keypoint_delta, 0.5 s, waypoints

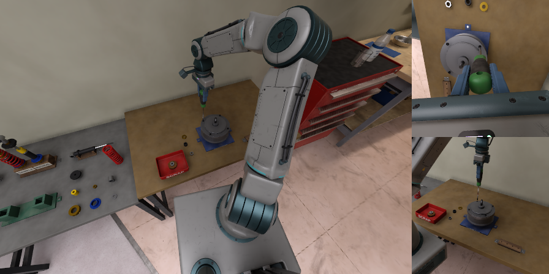R -15 519 591, -2 100 -1, -53 0 85, 31. Base. Head -12 55. Camera 797, 0 82 57, 100 0 0

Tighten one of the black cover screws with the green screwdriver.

R498500501519501546491500449 B500500500 E500500
